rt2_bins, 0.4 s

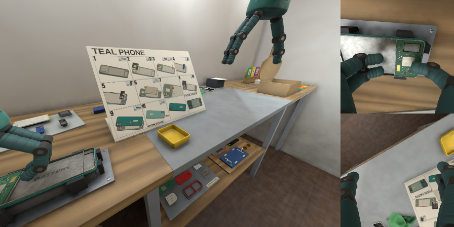R 510 -282 232, 0 0 -100, 0 100 0, 126, tips 0 -75 146, 12 74 147, -12 74 147. L 354 236 44, 3 -4 -100, -44 90 -5, 40, tips 0 29 129, 12 -28 131, -12 -28 131. Base. Camera 199 -12 227, 90 -12 -43, -13 -99 0

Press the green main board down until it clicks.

0 128 128 128 128 128 128 0 128 128 128 128 128 128 128 128 128 133 118 122 120 125 128 173 128 128 128 128 128 128 128 128 128 128 128 128
